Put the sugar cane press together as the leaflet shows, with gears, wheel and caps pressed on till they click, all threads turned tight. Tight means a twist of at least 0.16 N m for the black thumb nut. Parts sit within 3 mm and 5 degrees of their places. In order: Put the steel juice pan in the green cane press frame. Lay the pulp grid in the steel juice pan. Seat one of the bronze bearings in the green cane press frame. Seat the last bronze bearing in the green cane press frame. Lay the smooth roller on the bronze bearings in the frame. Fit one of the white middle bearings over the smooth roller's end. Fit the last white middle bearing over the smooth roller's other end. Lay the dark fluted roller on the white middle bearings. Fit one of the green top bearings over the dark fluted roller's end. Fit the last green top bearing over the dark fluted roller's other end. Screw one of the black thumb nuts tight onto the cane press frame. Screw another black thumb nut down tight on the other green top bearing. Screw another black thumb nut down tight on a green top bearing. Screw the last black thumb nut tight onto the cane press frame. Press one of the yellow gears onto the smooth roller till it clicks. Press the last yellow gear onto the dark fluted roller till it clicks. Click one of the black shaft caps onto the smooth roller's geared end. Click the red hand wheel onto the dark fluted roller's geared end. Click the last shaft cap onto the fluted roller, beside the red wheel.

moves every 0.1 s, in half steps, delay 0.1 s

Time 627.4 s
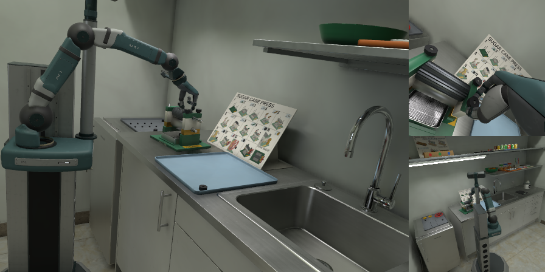C515 R489571628500600500590500543012t515528624i516563625m507545562e386505574

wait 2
Rt501508498i501492498m500500501
Rt500496500i500504500m500500502
Rt498495500i502505500m500500503
Rt493497500i507503500m500500503
Rt487502500i512498500
Rt486507500i514493500m500500502
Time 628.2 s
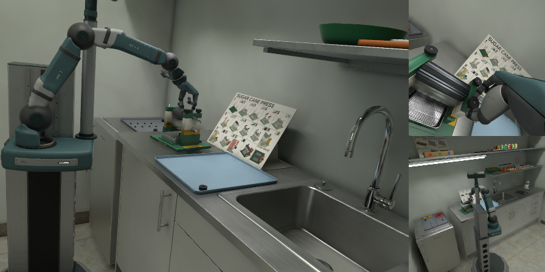C515 R489571628500600500590500543018t513524624i518567625m507545565e386505574

Rt490509500i509492500
Rt499511500i501490499m500500502
Rt508514499i493486496
Rt513515498i491484495
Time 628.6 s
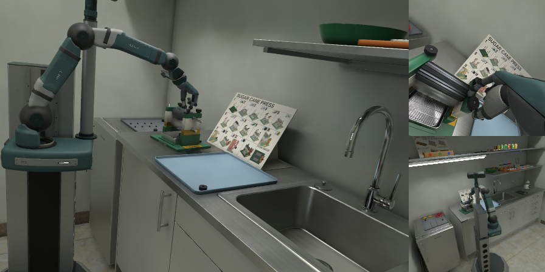C515 R489571628500600500590500543005t499532624i531559625m507545567e386505574

Rt514510499i493488496
Rt514509499i494489496
Rt514509498i494489495
Rt515510498
Rt516511497i494488494m500500501
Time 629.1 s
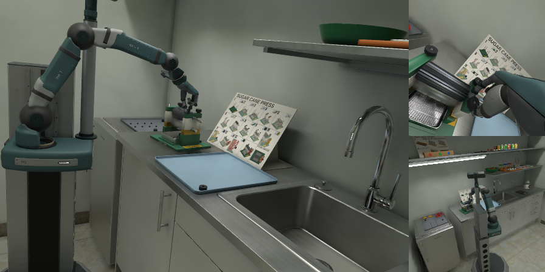C515 R489571628500600500590500543003t501533624i527557626m507545568e386505574

Ri494488494
Ri494488494
Rt517513497
Ri495488495
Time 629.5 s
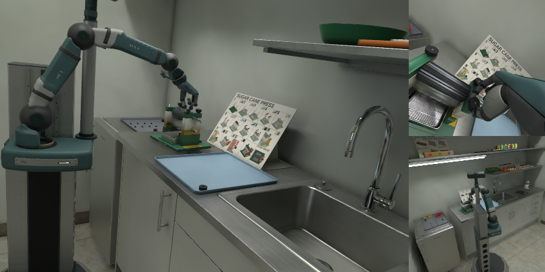C515 R489571628500600500590500543005t501532623i524558625m507545569e386505574

Rt509496501i497505500
Rt508493501i499507500
Rt508493501i501507500
Rt502498500i504503500
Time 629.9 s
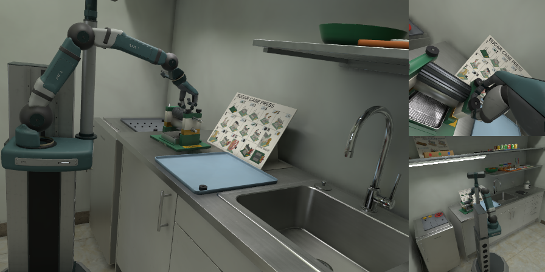C515 R489571628500600500590500544012t505527624i521563625m507545569e386505574

Rt494502500i507498500
Rt490505500i509495500
Rt491507500i508494500
Rt498508500i503492500
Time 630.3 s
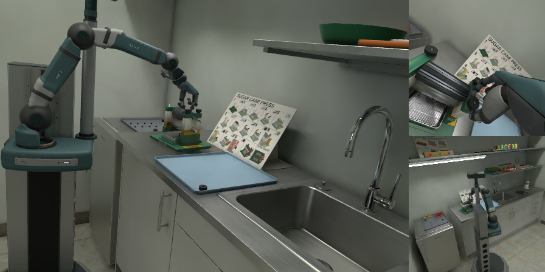C515 R489571628500600500590500543013t503526624i528564625m507545569e386505574

Rt506512500i496488498
Rt512515498i491484495
Rt515510499
Ri493489496
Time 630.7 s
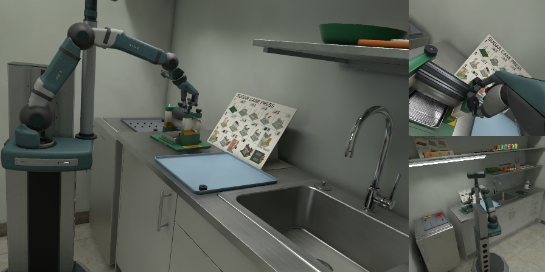C515 R489571628500600500590500543002t501534625i530557625m507545569e386505574

hold
Rt513510498i493488495
hold
Rt514511498i494488495
Rt515511497
